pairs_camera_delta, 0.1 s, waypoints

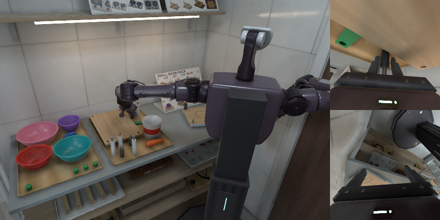R 630 53 1315, -40 71 58, -41 43 -81, 110. L -232 27 1586, 20 47 86, -93 -19 32, 33. Base. Camera 823, 2 -88 -48

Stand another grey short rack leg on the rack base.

R: position x=+0 y=+0 z=+0 rotation rx=+0.0 ry=+0.0 rz=+0.1 | L: position x=+0 y=+0 z=+0 rotation rx=-0.3 ry=+0.5 rz=+0.5 grip=-33 | base forward=+0 left=+1 turn_left=+0.0
